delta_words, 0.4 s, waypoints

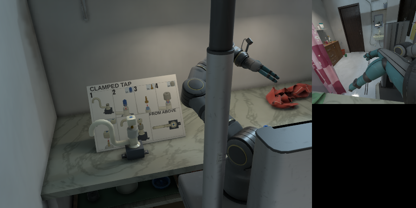R 432 419 1008, 81 58 -7, -1 -11 -99, 81, tips 13 -10 103, 20 89 104, 5 90 105. Base. Camera 742, -3 46 89, 100 6 0

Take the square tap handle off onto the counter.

R left 60 up 29 away 32 tipaway 1 ccw 25 tipleft 9 B500500500
